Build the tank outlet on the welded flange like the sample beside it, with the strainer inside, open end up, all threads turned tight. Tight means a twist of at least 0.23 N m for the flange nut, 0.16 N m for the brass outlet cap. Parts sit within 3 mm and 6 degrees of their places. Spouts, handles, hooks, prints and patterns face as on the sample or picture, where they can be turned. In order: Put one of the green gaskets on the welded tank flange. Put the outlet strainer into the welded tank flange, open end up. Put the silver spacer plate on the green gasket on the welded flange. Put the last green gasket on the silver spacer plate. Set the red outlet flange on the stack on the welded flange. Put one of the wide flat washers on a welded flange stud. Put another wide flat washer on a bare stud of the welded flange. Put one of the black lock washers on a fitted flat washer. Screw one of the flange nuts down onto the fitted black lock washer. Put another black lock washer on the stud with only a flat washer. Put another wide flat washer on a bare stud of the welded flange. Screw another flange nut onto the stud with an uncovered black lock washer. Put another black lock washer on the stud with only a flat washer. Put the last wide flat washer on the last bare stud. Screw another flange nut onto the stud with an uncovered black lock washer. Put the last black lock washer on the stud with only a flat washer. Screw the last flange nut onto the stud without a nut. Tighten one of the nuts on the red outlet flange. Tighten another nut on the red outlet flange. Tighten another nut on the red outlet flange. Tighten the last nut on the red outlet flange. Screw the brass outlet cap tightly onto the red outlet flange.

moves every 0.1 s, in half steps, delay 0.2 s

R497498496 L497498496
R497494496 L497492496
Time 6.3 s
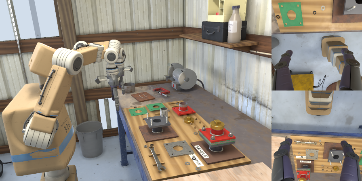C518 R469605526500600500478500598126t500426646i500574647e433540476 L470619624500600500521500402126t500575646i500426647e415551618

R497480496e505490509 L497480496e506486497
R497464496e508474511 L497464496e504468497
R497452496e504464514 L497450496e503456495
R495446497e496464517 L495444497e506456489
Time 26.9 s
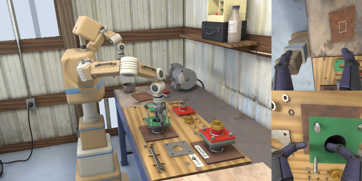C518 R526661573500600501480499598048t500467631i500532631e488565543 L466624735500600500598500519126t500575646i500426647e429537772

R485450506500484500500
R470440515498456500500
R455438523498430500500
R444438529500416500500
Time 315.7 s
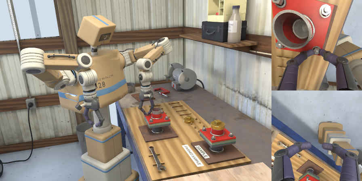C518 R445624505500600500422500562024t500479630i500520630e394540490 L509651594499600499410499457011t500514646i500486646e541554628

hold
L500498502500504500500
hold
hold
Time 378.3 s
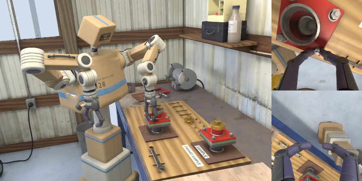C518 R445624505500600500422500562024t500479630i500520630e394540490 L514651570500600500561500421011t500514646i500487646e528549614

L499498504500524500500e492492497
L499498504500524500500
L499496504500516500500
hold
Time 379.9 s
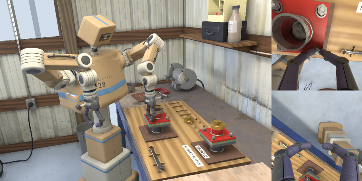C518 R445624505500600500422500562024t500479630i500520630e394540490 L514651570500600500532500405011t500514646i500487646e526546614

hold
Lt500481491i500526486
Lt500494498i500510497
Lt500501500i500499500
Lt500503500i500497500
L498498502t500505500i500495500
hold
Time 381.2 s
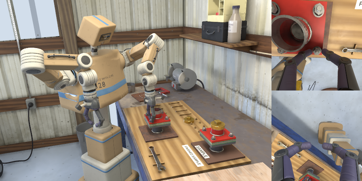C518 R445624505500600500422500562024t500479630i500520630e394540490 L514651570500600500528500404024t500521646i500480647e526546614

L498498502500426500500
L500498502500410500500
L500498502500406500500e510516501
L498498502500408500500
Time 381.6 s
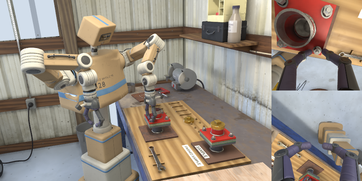C518 R445624505500600500422500562024t500479630i500520630e394540490 L514651570499600500560501420024t500521646i500480647e528549614

L498498502500408500500
L499498504500408498500
L499498504500414498500
L498498502500448500500
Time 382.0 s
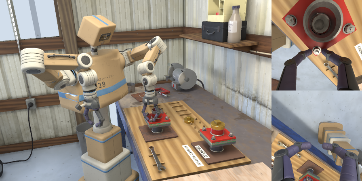C518 R445624505500600500422500562024t500479630i500520630e394540490 L514651570500600500597500476024t500521646i500480647e531553615

L500498502500480500500
hold
hold
L499498504t500495500i500505500
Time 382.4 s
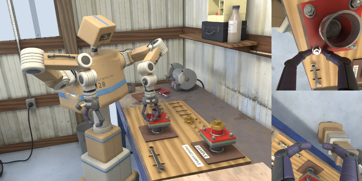C518 R445624505500600500422500562024t500479630i500520630e394540490 L514651570500600500600500509024t500521646i500480647e532554615

L497498505498502502500
Lt500495500i500505500
Lt500495500i500505500
Lt500499500i500505500
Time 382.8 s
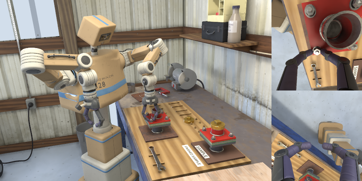C518 R445624505500600500422500562024t500479630i500520630e394540490 L514651570499600500600501509016t500517646i500484647e532554615

Li500505500
Lt500490496i500513495
L501498504500508500500t500480491i500524487
L501498504500516500500t500473486i500533479
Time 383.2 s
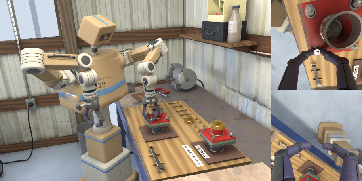C518 R444624505500600500422500562024t500479630i500520630e394540490 L514651570499600500600501508013t500517647i500487647e532554615

L501498504500518500500
L499498504500518498500t500474487i500533480
L499496504500520498500e493490497
L499496504500520500500
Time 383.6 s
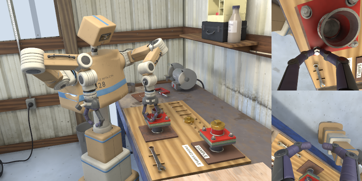C518 R445624505500600500422500562024t500479630i500520630e394540490 L514651570500600500600500497010t500515646i500488646e532554615

L501498504500520500500
L498496502500520500500
L498502502t500481490
L496508503500506502500t500482491i500532480
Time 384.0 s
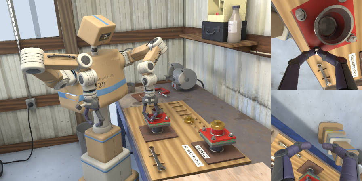C518 R444624505500600500422500562024t500479630i500520630e395540490 L514649570500600500599500483002t500508643i500489646e531552615

L496508503
hold
hold
L496508503500508502500
L496508503500514502500
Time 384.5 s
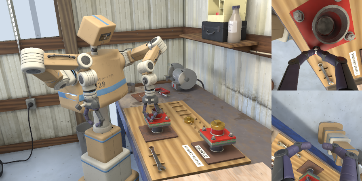C518 R445624505500600500422500562024t500479630i500520630e395540490 L514649570500600500598500481002t500508643i500489646e531552615

L496508503498518500500
L496508503498518500500
L496510503500518500500
L496510503502518500500
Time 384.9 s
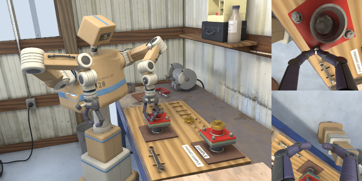C518 R445624505500600500422500562024t500479630i500520630e395540490 L514649570500600499596500472003t500508643i500488646e531551616

L496510503500512500500
hold
hold
L500498502500500500500
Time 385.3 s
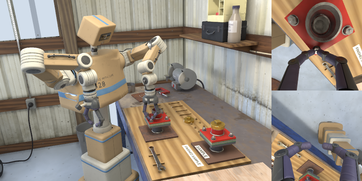C518 R445624505500600500422500562024t500479630i500520630e395540489 L514649570500600500593500463003t500508643i500488646e530551615

hold
hold
hold
L499498504
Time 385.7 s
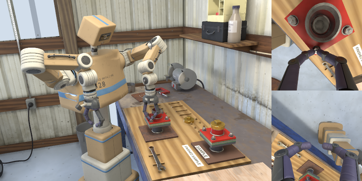C518 R445624505500600500422500562024t500479630i500520630e395540490 L515649570499600500593501463003t500508644i500488647e530551616

L499498504500500500500
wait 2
Li500533479
Lt500485492i500529483
Lt500496497i500514492
Lt500509502i500496499
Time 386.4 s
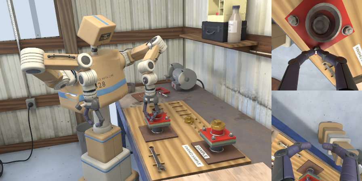C518 R445624505500600500422500562024t500479630i500520630e394540490 L514649570499600500593501463003t500508644i500489647e531550616

Lt500513502i500491500
L500498502t500514503i500489501
Lt500508501
Lt500502501i500497501
Lt500499500
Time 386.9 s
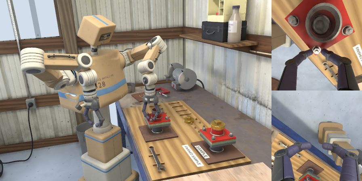C518 R445624505500600500422500562024t500479630i500520630e395540490 L514649570499600500593501463026t500522646i500480646e530550616

hold
hold
L498506502500476500500
L496518503500436500500
L494518503500434500500
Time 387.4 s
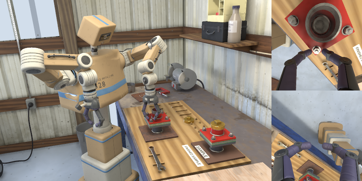C518 R445624505500600500422500562024t500479630i500520630e395540490 L514650570499600500595501469025t500521646i500479647e531551615

L496508503500466500500
L497504505500492500500
L497504507
Li500502500
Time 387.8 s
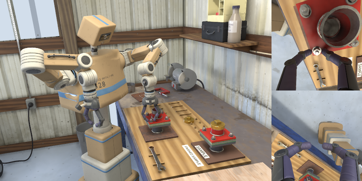C518 R445624505500600500422500562024t500479630i500520630e395540490 L514651570500600500600500499025t500521646i500479647e532555615

L499502506t500496501i500506500
L499498508
Lt500496500i500506499
Lt500494500i500501499
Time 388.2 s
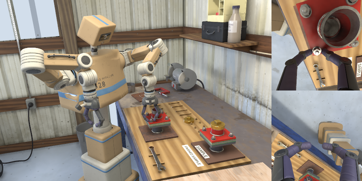C518 R445624505500600500422500562024t500479630i500520630e395540490 L514651570500600500600500499020t500519646i500482648e532554615

Lt500494500
Lt500494498i500510496
Lt500486493i500525489
L497500505500506502500t500478488i500535482
L499498504500514500500t500479488i500533481
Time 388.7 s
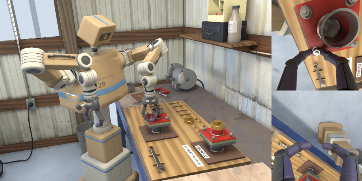C518 R445624505500600500422500562024t500479630i500520630e395540490 L514651570500600500600500499012t500514646i500486646e532554615

L499500504500518500500t500480490i500530483
L499500504500520500500t500483492i500526486
L498500502500520502500t500481490i500529483
L496502503500520502500t500484493
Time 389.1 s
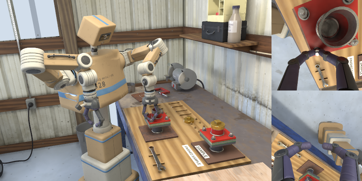C518 R445624505500600500422500562024t500479630i500520630e395540490 L514651571500600500600500490004t500511643i500490644e532554615

L494504503501520504500i500531481
L494504503501522504500t500487495i500532481
L495506505503516506500t500486494
L495506505503508506500t500485493i500533479
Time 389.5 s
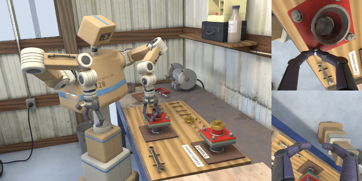C518 R445624505500600500422500562024t500479630i500520630e395540490 L515650570502600499597498477002t500507641i500488646e531552615

hold
hold
L496510503500504502500i500532480
L496510503500512502500
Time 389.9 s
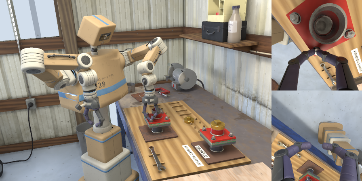C518 R445624505500600500422500562024t500479630i500520630e395540490 L514650571500600500596500472002t500508642i500489646e531552615

L496510503500520502500
L496510503500524502500
L496510503500524502500e493500493
L496510503500524502500
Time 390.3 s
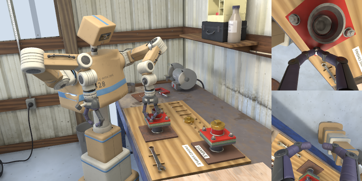C518 R444624505500600500422500562024t500479630i500520630e395540490 L514650571500600500593500465002t500508643i500489646e531552615

L496512501500524502500
L496512501500516500500
hold
hold
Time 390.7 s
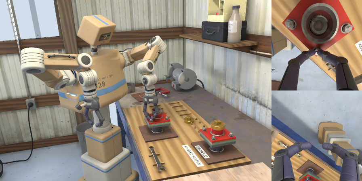C518 R445624505500600500422500562024t500479630i500520630e395540490 L514650571500600500587500451003t500509643i500489646e530550615

L500498502500500500500
hold
hold
hold
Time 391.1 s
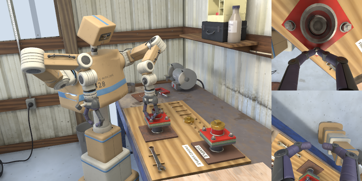C518 R445624505500600500422500562024t500479630i500520630e395540490 L514650571500600501587500451003t500509643i500490645e530550615

L499498504500500500500
hold
hold
hold
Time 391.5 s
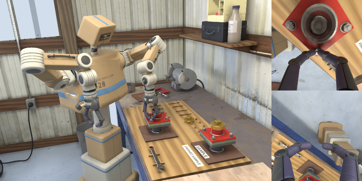C518 R445624505500600500422500562024t500479630i500520630e395540490 L514649571500600501587500451003t500510644i500490645e530550615

hold
L499498504500500500500
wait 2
Lt500481490i500530481
Lt500487493i500523487
Lt500499499i500506496
Lt500509502i500491501
Lt500511502i500488501
Lt500513502i500486502
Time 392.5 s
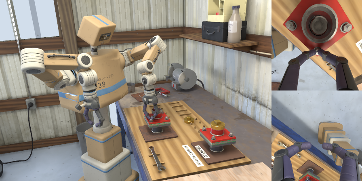C518 R445624505500600500422500562024t500479630i500520630e395540490 L514649571500600501587500451004t500511644i500491644e530550615

L500498502t500508501i500493501
Lt500502501
Lt500498500
hold
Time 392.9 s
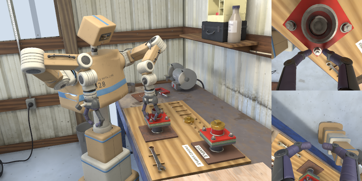C518 R445624505500600500422500562024t500479630i500520630e395540490 L514649571500600501587500451027t500523646i500479646e530550615

L498500502498498500500
L498508498498476502500
L495518495498450502500
L495514495498456500500
L498506500500482500500
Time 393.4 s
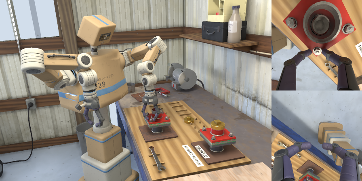C518 R445624505500600500422500562024t500479630i500520630e395540490 L514651570499600500595501468025t500520646i500479646e531553614

Lt500501501
hold
Lt500498501i500504500
L499502506t500497501
L499498508t500497501i500499500
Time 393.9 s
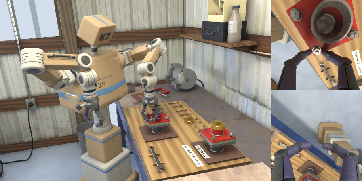C518 R445624505500600500422500562024t500479630i500520630e395540490 L514652570500600500597500476023t500519645i500479646e531553614

Lt500496500
Lt500495500i500499500
Lt500495500
Lt500496499i500506499
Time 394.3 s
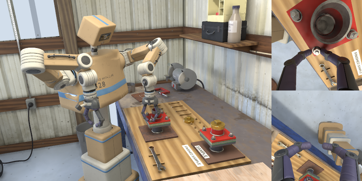C518 R445624505500600500422500562024t500479630i500520630e395540490 L514651570500600500597500476021t500516646i500479646e531553615

Lt500488494i500520492
L497500505500506500500t500480489i500531485
L497500505500512500500t500475487i500532483
L497498505500518500500
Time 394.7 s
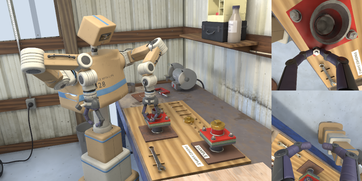C518 R445624505500600500422500562024t500479630i500520630e394540490 L514651570500600500597500475014t500515645i500484645e531553615

L497498505500520500500
L497498505500520500500t500476488
L497498505500522502500
L497498505500522502500
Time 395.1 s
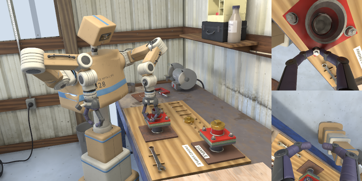C518 R445624505500600500422500562024t500479630i500520630e394540490 L514651570500600500593500464013t500514645i500485645e530553614

L497498505500522500500t500497501i500502502
L495498505500516500500
L495502505500510500500t500499500i500502500
Lt500488494i500515493
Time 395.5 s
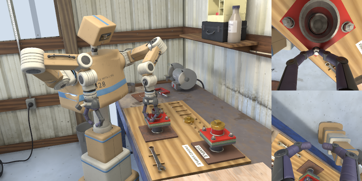C518 R444624505500600500422500562024t500479630i500520630e394540490 L514651570500600500588500452009t500513646i500487646e530552615

Lt500477488i500530483
L498500502t500475487i500533481
Lt500477488i500530483
L499498504500504500500
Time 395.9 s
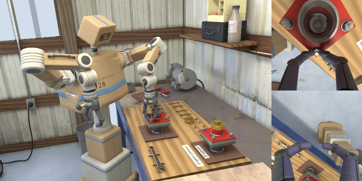C518 R445624505500600500422500562024t500479630i500520630e394540490 L514651570500600500587500451004t500510645i500490644e530552614

L499498504500512500500
L499498504500520500500
L499500504500522502500
L498500502500524502500
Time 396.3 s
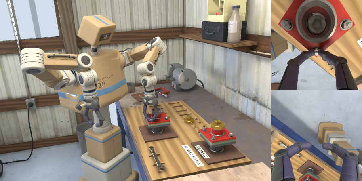C518 R445624505500600500422500562024t500479630i500520630e394540490 L514651570500600500583500444004t500510645i500489644e530552614

L499498504500524500500
L499498504500520500500
hold
hold
